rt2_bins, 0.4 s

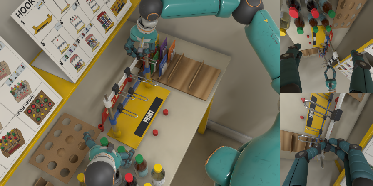R 569 -258 307, 22 4 -97, 91 36 22, 6, tips 0 -10 145, 12 15 143, -12 12 147. L 481 94 303, 36 -54 -76, 93 12 35, 126, tips 0 75 145, 12 -74 147, -12 -74 147. Base. Camera 168 352 1208, 30 -44 -85, -88 -48 -6

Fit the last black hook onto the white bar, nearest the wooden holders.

0 128 128 121 127 127 126 255 128 128 128 128 129 128 128 128 128 128 128 128 128 128 128 0 128 128 128 128 128 128 128 128 128 128 128 128
